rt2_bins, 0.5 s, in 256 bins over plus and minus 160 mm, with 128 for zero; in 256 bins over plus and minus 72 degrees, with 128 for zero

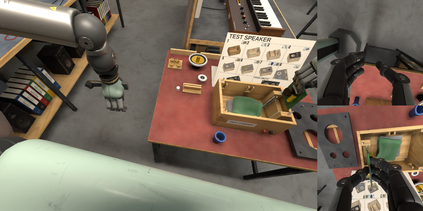R 590 -448 1059, 0 0 -100, -5 100 0, 0, tips 0 -9 144, 23 7 146, 0 7 147, -23 7 146. L 399 248 981, 0 1 -100, 99 16 0, 27, tips 0 23 145, 23 -21 147, 0 -22 147, -23 -21 147. Base. Camera 123 15 1473, 52 12 -85, 23 -97 0

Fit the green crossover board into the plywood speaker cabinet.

0 129 120 126 128 128 128 255 128 128 128 128 128 128 128 128 128 128 128 128 128 128 128 128 128 128 201 128 128 128 128 128 128 128 128 128 128 128 128 128 128 128
